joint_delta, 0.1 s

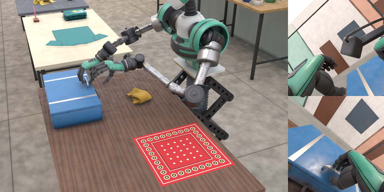R joints 64 32 -63 98 20 -74 60, 619 -92 124, 23 -2 -97, 97 -3 23, 26, tips 15 26 125, 21 67 125, 4 66 126, -12 67 122, -28 69 109. L joints 39 32 -46 119 -19 -64 60, 590 82 216, 72 -3 -70, -70 2 -72, 65, tips 15 -7 125, 21 -87 126, 4 -87 125, -12 -87 122, -28 -89 109. Torso joints 255. Base. Camera 915 1552 960, -31 -81 -50, -93 37 -2

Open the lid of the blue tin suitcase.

R500500500500500500500490t500506500i500495500m500494500r500494500l500495500 L500500500500500500500501i500500500m500500500r500500500l500500500 B500500500
